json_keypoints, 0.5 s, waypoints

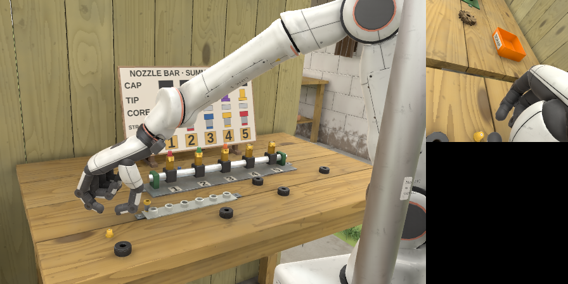R 360 521 56, 2 4 -100, 33 94 4, 10, tips 24 44 155, 25 89 157, 9 61 105, -14 57 94, -30 56 84. Base. Camera -432 534 467, 91 -29 -29, -29 -96 5
{"arm": {"points": [358.3, 515.9, 175.9, 355.5, 506.5, 55.4, 365.5, 534.8, 56.7], "thumb": [24.1, 44.0, 154.6], "index": [25.0, 89.3, 156.9], "middle": [8.8, 61.5, 104.8], "ring": [-14.2, 57.0, 94.0], "little": [-30.3, 55.5, 84.4]}, "base": [0.0, 0.0, 0.000]}

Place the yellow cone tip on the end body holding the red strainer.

{"arm": {"points": [356.6, 519.0, 132.5, 353.7, 509.5, 12.0, 363.6, 537.6, 13.3], "thumb": [24.1, 45.5, 154.7], "index": [24.9, 87.7, 156.8], "middle": [8.4, 62.1, 104.2], "ring": [-14.3, 57.0, 93.9], "little": [-30.0, 55.6, 84.3]}, "base": [0.0, -0.1, 0.000]}
